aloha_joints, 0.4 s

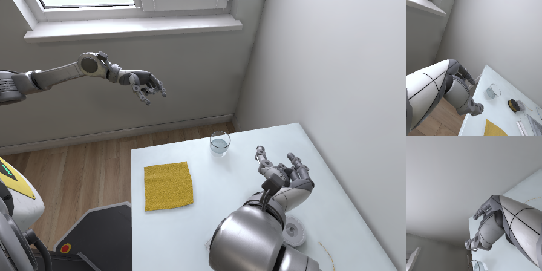R joints -25 48 41 136 -131 57 -70, 457 -450 1069, 83 48 -30, 42 -87 -25, 37, tips 12 14 134, 17 87 136, 6 47 81, -11 43 72. L joints 26 37 -33 102 -103 41 -132, 544 -5 935, -22 -89 -40, -97 18 15, 36, tips 12 -14 134, 17 -84 135, 7 -47 81, -10 -43 71. Torso joints 730. Camera 184 -406 1424, 52 27 -81, 53 -85 5
[0.445, 0.644, -0.573, 1.774, -1.796, 0.709, -2.312, 0.35, 0.012, -0.014, 0.134, 0.017, -0.084, 0.135, 0.007, -0.047, 0.081, -0.010, -0.043, 0.071, -0.445, 0.838, 0.717, 2.376, -2.289, 1.002, -1.223, 0.36, 0.012, 0.014, 0.134, 0.017, 0.087, 0.136, 0.006, 0.047, 0.081, -0.011, 0.043, 0.072, 0.730]

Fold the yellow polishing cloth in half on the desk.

[0.480, 0.668, -0.627, 1.960, -2.073, 0.862, -2.114, 0.17, 0.013, -0.023, 0.133, 0.017, -0.073, 0.134, 0.007, -0.047, 0.080, -0.010, -0.043, 0.070, -0.688, 0.871, 0.675, 2.353, -1.985, 0.867, -1.498, 0.23, 0.013, 0.024, 0.133, 0.017, 0.072, 0.134, 0.007, 0.047, 0.079, -0.011, 0.043, 0.071, 0.730]
